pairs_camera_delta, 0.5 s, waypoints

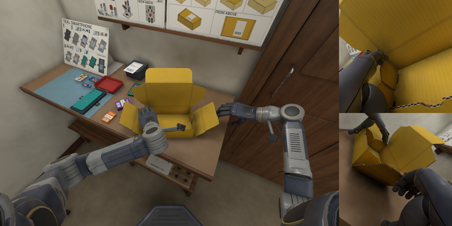R 255 34 650, -38 35 86, -84 -52 -16, 56, tips 15 11 124, 21 82 125, 4 83 125, -13 83 122, -27 85 109. L -80 58 665, -9 38 92, 28 89 -35, 96, tips 15 35 108, 21 -128 109, 3 -129 110, -13 -129 106, -30 -123 86. Base. Head 0 50. Camera 586, 0 -64 -77

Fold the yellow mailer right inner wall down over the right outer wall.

R: position x=-59 y=-16 z=-11 rotation rx=+4.4 ry=-8.6 rz=+4.4 grip=+1 thumb thumb_x=+0 thumb_y=+0 thumb_z=+0 index index_x=+1 index_y=-1 index_z=+0 middle middle_x=+0 middle_y=+0 middle_z=+0 ring ring_x=+0 ring_y=+0 ring_z=+0 little little_x=+0 little_y=+0 little_z=+0 | L: position x=-1 y=+6 z=+6 rotation rx=-2.3 ry=+0.3 rz=-0.8 thumb thumb_x=+0 thumb_y=-1 thumb_z=+1 index index_x=+0 index_y=+0 index_z=+0 middle middle_x=-1 middle_y=+17 middle_z=+7 ring ring_x=+0 ring_y=+0 ring_z=+0 little little_x=+0 little_y=+0 little_z=+0 | base forward=+0 left=+0 turn_left=+0.0
